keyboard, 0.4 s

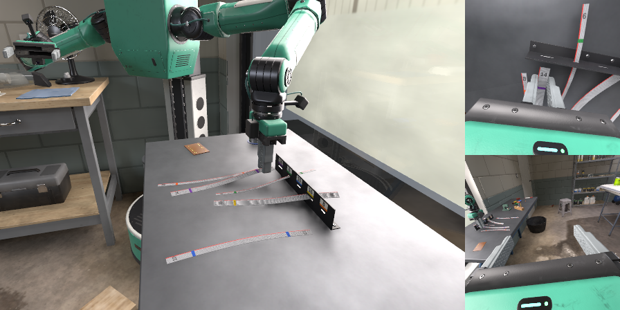R -613 63 895, 38 10 -92, -92 -9 -39, 110. L 75 292 594, -1 100 0, 26 1 -96, 17. Camera 1173, 0 41 91, 100 1 0

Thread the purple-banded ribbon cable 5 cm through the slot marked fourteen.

R> d1 L> d5 f1 w2 x4
